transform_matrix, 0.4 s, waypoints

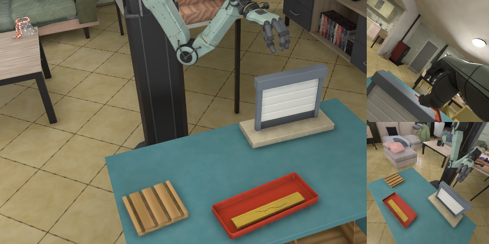R 414 492 1163, 51 24 -82, 75 34 57, 50, tips 20 21 148, 31 90 150, 8 91 150, -13 49 80. Camera 1800 155 1900, -80 -2 -61, 3 100 -7
matrix: -0.418 0.749 0.514 0.414 0.908 0.345 0.237 0.492 0.001 0.566 -0.824 1.163; gripper: 0.050; thumb: 0.020 0.021 0.148; index: 0.031 0.090 0.150; middle: 0.008 0.091 0.150; ring: -0.013 0.049 0.080

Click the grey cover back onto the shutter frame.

done
